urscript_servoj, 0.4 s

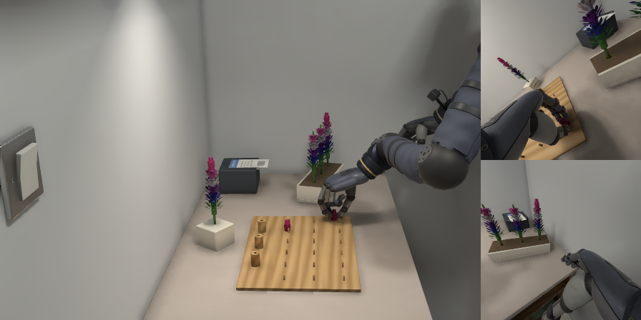R joints -33 18 -24 135 -29 -60 85, 335 -147 104, 34 37 -86, 78 -63 3, 96, tips 15 -12 123, 21 106 124, 4 106 125, -13 107 122, -28 104 102. L joints 25 34 -70 106 -12 -78 89, 466 145 29, 15 4 -99, -95 -26 -16, 10, tips 15 -34 124, 24 -58 126, 7 -59 125, -10 -40 66, -21 -39 60. Torso joints 772. Camera 115 1602 652, 36 -88 -30, -93 -37 -5
servoj([-0.5786, 0.3105, -0.4215, 2.3645, -0.5134, -1.0540, 1.4791]) # right
rq_move(0) # right
set_thumb([0.015, -0.012, 0.123]) # right
set_index([0.021, 0.106, 0.124]) # right
set_middle([0.004, 0.106, 0.125]) # right
set_ring([-0.013, 0.107, 0.122]) # right
set_little([-0.028, 0.104, 0.102]) # right
servoj([0.4283, 0.6018, -1.2196, 1.8527, -0.2053, -1.3687, 1.5456]) # left
rq_move(228) # left
set_thumb([0.015, -0.034, 0.124]) # left
set_index([0.024, -0.058, 0.126]) # left
set_middle([0.007, -0.059, 0.125]) # left
set_ring([-0.010, -0.040, 0.066]) # left
set_little([-0.021, -0.039, 0.060]) # left
set_torso([0.772])

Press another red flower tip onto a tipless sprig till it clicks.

rq_move(255) # left
set_thumb([0.016, -0.043, 0.122]) # left
set_index([0.023, -0.054, 0.125]) # left
set_middle([0.006, -0.055, 0.124]) # left
set_ring([-0.010, -0.040, 0.063]) # left
set_little([-0.021, -0.039, 0.057]) # left
